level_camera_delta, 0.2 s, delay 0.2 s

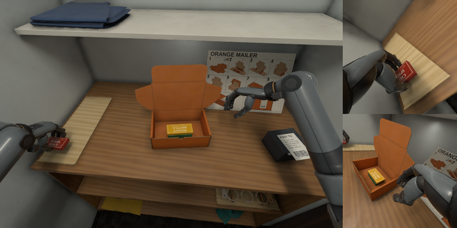R 240 429 434, -36 92 -14, -53 -9 84, 30, tips 17 23 123, 26 70 125, 6 70 124, -15 71 121. L -476 535 359, -14 99 3, -18 0 -98, 47, tips 17 -15 123, 27 -79 124, 6 -78 125, -15 -76 121. Base. Head 0 46. Camera 597, 0 72 70, 100 0 0

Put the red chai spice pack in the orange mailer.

R500500500500500500501t500500500i500500500m500499500r500501500 L521484506500498500485t500481497i499508499m500510498r500502500 B500500500
